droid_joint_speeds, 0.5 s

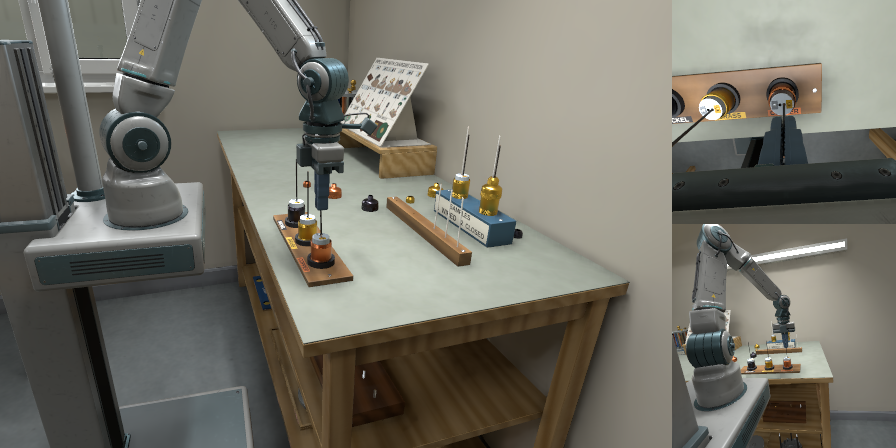R joints -19 18 -50 127 21 44 -49, 399 -162 142, 0 1 -100, 6 -100 -1, 2. Torso joints 551. Base. Camera 215 -931 432, 25 89 -39, 97 -26 2

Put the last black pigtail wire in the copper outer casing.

[0.06, 0.05, 0.05, 0.01, 0.06, -0.05, -0.06, 1.00, -0.001, 0.000, 0.000, 0.000]
